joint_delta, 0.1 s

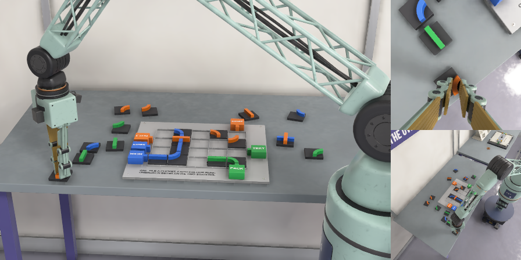R joints 20 55 86 0 39 117, 861 -308 36, 0 0 -100, -68 74 0, 17. Torso joints 164. Base. Camera 355 1166 926, 7 -89 -45, -100 -8 0

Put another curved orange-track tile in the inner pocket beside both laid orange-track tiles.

R500500500500500500483
